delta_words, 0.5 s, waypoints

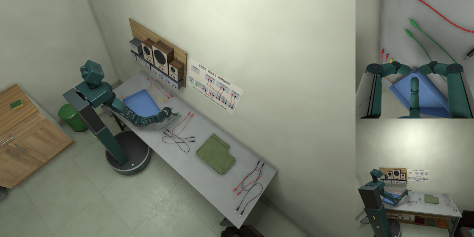R -99 1493 958, 5 87 48, -69 38 -62, 22, tips 0 -19 137, 17 10 137, -17 10 137. Base. Camera 1620, 0 86 52, 100 0 0

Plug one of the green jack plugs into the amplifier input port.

R right 65 down 54 away 39 tipnear 11 cw 18 tipright 9 open 1t500500500i500500500m500500500 B500500500
